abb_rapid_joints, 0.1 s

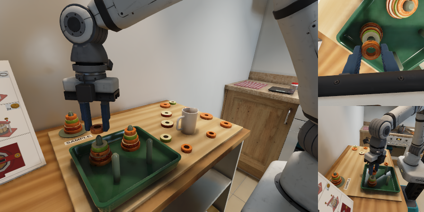R joints -43 27 88 0 65 85, 476 385 121, -1 0 -100, -68 -73 1, 34. Torso joints 457. Base. Camera 120 501 306, 69 -63 -34, -66 -75 4
MoveAbsJ [-42.7,27.2,87.6,0.3,65.5,85.3], vmax, fine, tool0;
g_MoveTo 34.0;
Set_torso [456.5];
Set_base [0.0,0.0,0.0];

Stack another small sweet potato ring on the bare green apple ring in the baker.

MoveAbsJ [-42.6,27.6,88.7,0.3,63.9,85.2], vmax, fine, tool0;
g_MoveTo 31.1;
Set_base [-0.2,0.0,0.0];
